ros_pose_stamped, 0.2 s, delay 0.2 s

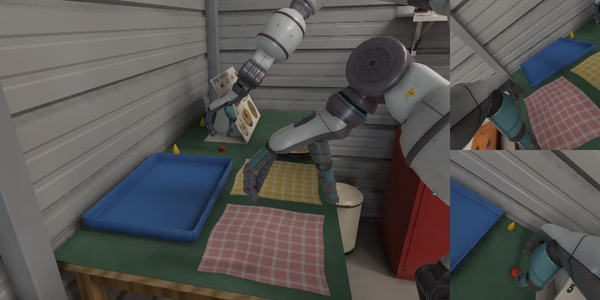R 767 -466 900, 0 0 -100, 95 -31 0, 44, tips 22 26 153, 30 90 155, 6 90 154. L 609 158 997, 0 1 -100, -98 21 0, 119, tips 22 14 152, 30 -130 154, 6 -130 154. Base. Camera 715 654 1290, 3 -92 -38, -100 -2 -3
right_pose: {position: {x: 0.7667, y: -0.4655, z: 0.9004}, orientation: {x: 0.809, y: 0.588, z: 0.001, w: 0.002}}
right_gripper: {position: 0.0438}
right_thumb: {thumb_x: 0.0216, thumb_y: 0.0260, thumb_z: 0.1531}
right_index: {index_x: 0.0298, index_y: 0.0903, index_z: 0.1546}
right_middle: {middle_x: 0.0058, middle_y: 0.0901, middle_z: 0.1540}
left_pose: {position: {x: 0.6089, y: 0.1585, z: 0.9972}, orientation: {x: -0.630, y: 0.777, z: 0.003, w: 0.003}}
left_gripper: {position: 0.1190}
left_thumb: {thumb_x: 0.0216, thumb_y: 0.0135, thumb_z: 0.1519}
left_index: {index_x: 0.0299, index_y: -0.1297, index_z: 0.1536}
left_middle: {middle_x: 0.0058, middle_y: -0.1302, middle_z: 0.1545}
base: {forward: 0.0000, left: 0.0000, turn_left: 0.000}

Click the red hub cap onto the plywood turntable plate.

right_pose: {position: {x: 0.7655, y: -0.4673, z: 0.8449}, orientation: {x: 0.809, y: 0.588, z: 0.001, w: 0.002}}
right_gripper: {position: 0.0437}
right_thumb: {thumb_x: 0.0218, thumb_y: 0.0260, thumb_z: 0.1531}
right_index: {index_x: 0.0298, index_y: 0.0905, index_z: 0.1546}
right_middle: {middle_x: 0.0056, middle_y: 0.0894, middle_z: 0.1540}
left_pose: {position: {x: 0.6090, y: 0.1582, z: 0.9966}, orientation: {x: -0.630, y: 0.777, z: 0.003, w: 0.002}}
base: {forward: -0.0001, left: -0.0001, turn_left: 0.000}
